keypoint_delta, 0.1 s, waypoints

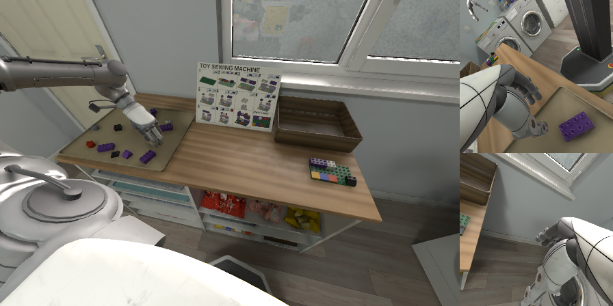R 596 285 106, 0 100 0, 63 0 78, 104, tips 9 -10 133, 25 112 135, 7 113 135, -11 113 131. L -320 435 456, 1 100 1, -87 0 49, 41, tips 14 -22 134, 25 -79 136, 7 -79 135, -11 -43 71. Base. Head 24 48. Camera 533, 0 74 67, 100 0 0

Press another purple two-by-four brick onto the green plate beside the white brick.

R501500500500501499499501500 L464502505493500499503501499t500500499i500500499m500500500r500500500 B500500500
